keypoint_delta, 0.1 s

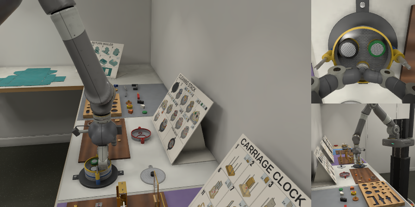R -174 560 774, 0 100 0, -12 0 99, 3, tips 0 -16 157, 30 121 160, 0 11 159, -30 121 160. Base. Camera 613, 1 38 92, 100 -2 0

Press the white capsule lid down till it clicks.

R500506500501500496500500505t500501500i500504496m500502500r500504497 B500500500
